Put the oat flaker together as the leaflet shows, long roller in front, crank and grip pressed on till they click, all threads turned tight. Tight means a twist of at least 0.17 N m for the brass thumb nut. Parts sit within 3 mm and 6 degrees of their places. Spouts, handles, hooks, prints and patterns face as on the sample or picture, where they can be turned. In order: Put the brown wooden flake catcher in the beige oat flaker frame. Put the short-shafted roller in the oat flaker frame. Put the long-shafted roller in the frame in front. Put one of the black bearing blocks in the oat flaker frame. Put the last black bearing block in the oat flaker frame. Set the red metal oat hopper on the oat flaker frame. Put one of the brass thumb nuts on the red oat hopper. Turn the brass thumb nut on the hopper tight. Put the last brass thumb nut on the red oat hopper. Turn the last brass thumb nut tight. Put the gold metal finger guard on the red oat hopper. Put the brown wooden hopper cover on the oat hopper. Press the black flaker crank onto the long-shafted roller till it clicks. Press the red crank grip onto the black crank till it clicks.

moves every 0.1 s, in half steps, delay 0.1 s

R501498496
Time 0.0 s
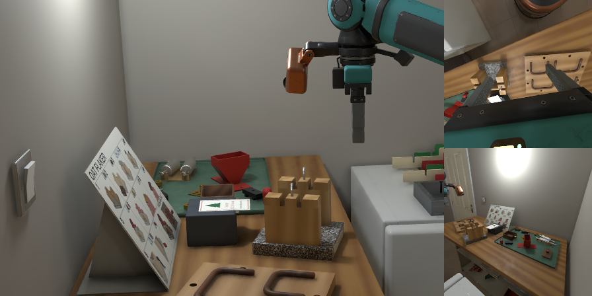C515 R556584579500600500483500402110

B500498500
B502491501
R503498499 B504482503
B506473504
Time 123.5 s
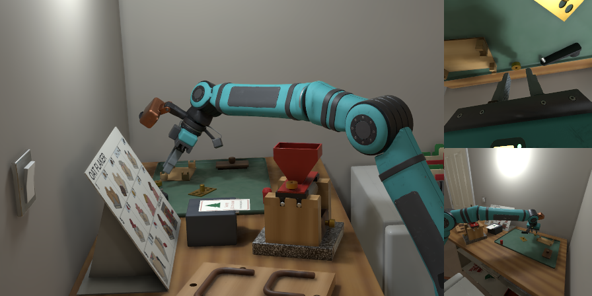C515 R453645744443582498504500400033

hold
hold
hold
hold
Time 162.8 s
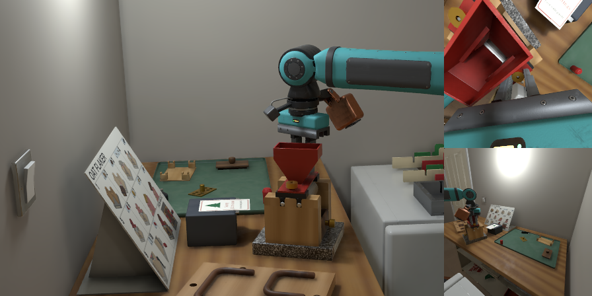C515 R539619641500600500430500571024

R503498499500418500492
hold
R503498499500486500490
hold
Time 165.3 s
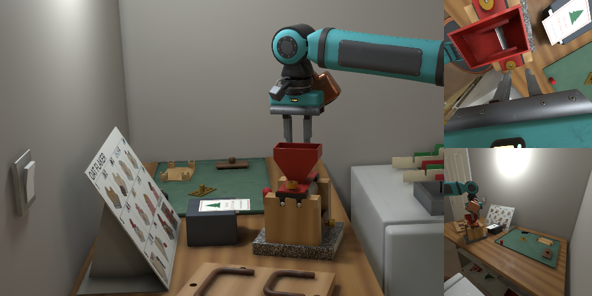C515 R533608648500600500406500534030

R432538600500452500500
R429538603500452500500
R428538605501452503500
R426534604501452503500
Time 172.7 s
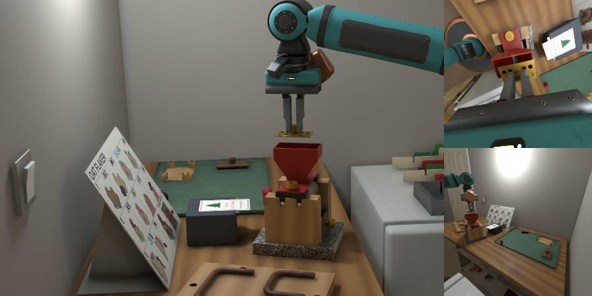C515 R533594628500600501405500532012

hold
hold
R503500499
hold
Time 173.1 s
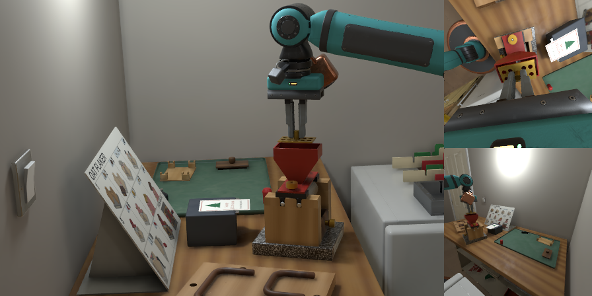C515 R533596627501600500405500533012

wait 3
R502498501
hold
hold
R503500499502500501500
R503502499
R504506500
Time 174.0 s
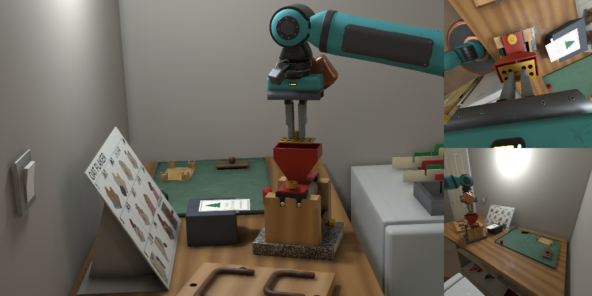C515 R533596627500600501405500532012

R504508500
R503510499
R503512499
R503512499
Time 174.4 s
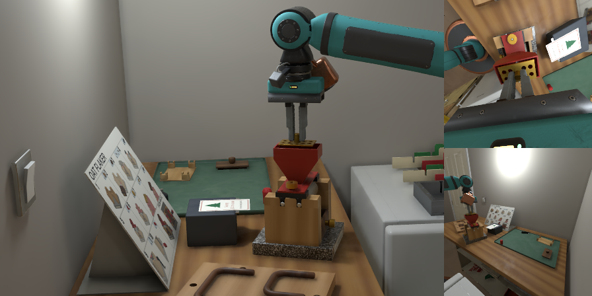C515 R534598627500600501405500532012

R503514499
R503514499
R503514499
R503512499
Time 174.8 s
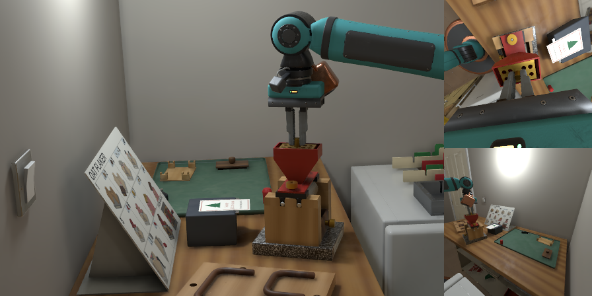C515 R534600627500600501405500532012

R503512499
R503512499
R503514499
R502514501
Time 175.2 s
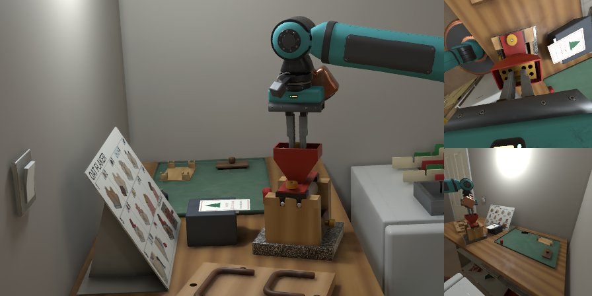C515 R534603627500600501405500532012

R502512501
R502512501
R503512499
R503512499
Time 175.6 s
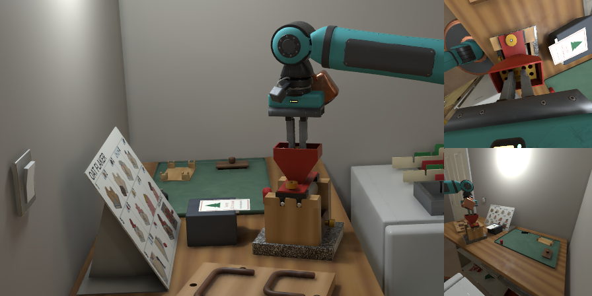C515 R534605627500600501405500532012

R503508499
hold
hold
R503500499500500500513
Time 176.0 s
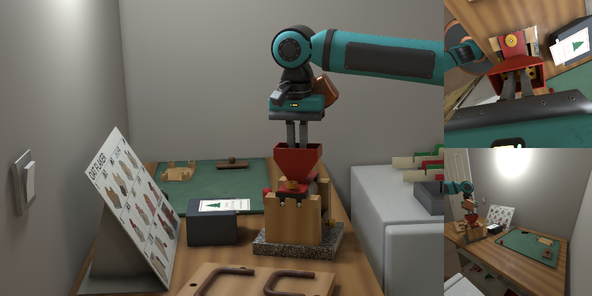C515 R534607627500600501405500532012

hold
hold
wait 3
R501466498
R501436503
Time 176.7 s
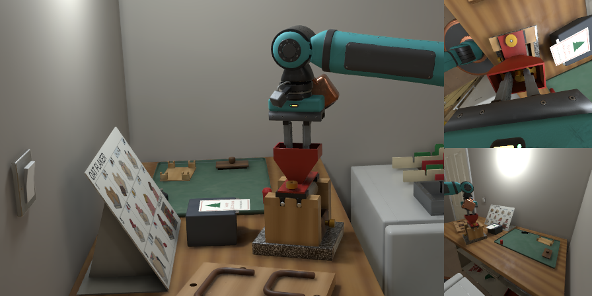C515 R534607627500600501405500532025

R498422516502496501500
R493432538500492500500
R486466574500482500500
R477500605500476500500
